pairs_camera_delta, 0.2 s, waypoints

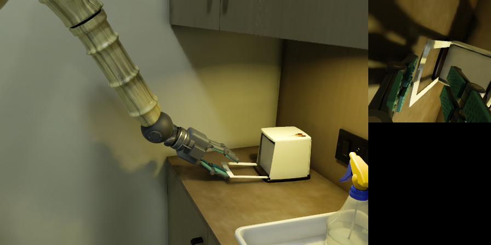R 121 119 946, 84 46 30, 53 -83 -19, 44. Camera 456, 1 -95 -32

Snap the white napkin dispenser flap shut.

position x=+9 y=-22 z=-5 rotation rx=+0.0 ry=-0.1 rz=+0.0
